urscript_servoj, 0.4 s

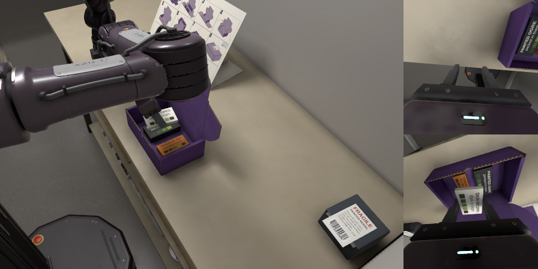R joints 92 10 -113 105 -72 -26 12, 439 -3 977, 38 -3 -93, 10 99 1, 55. L joints 90 57 -112 119 -71 -10 154, 377 230 967, 0 0 -100, 6 -100 0, 54. Torso joints 851. Base. Camera 198 -618 1665, 35 55 -76, 87 -48 6
servoj([1.6045, 0.1669, -1.9637, 1.8395, -1.2559, -0.4564, 0.2032]) # right
rq_move(128) # right
servoj([1.5789, 1.0009, -1.9516, 2.0834, -1.2406, -0.1785, 2.6874]) # left
rq_move(130) # left
set_torso([0.851])
set_base([0.000, 0.000, 0.0000])

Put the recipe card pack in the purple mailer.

servoj([1.4988, 0.0273, -2.0218, 1.5861, -1.0909, -0.4679, -0.0808]) # right
rq_move(151) # right
servoj([1.5798, 0.9971, -1.9503, 2.0838, -1.2430, -0.1773, 2.6920]) # left
set_base([0.000, 0.000, 0.0001])
